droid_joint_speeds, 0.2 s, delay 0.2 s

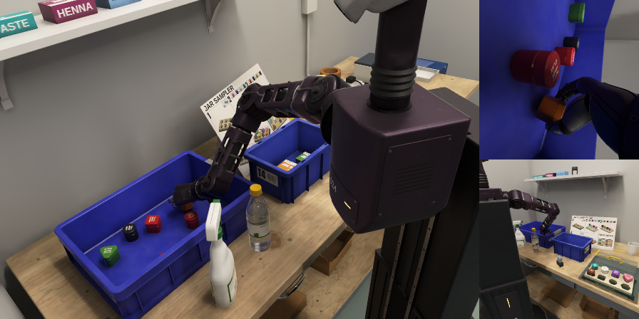R joints 43 68 -95 89 -10 -57 67, 425 -487 42, 4 -74 -67, 100 5 0, 37, tips 12 13 105, 20 63 105, 5 63 105, -9 36 47, -18 35 42. Torso joints 867. Base. Camera 380 502 846, -12 -81 -57, -97 21 -9

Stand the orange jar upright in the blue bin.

[0.00, 0.00, 0.00, 0.00, 0.00, 0.00, 0.00, 0.22, 0.005, -0.044, 0.000, 0.000, 0.046, 0.000, 0.000, 0.050, 0.000, -0.001, -0.006, 0.017, 0.000, -0.005, 0.011, 0.000, 0.000, 0.000, 0.00]
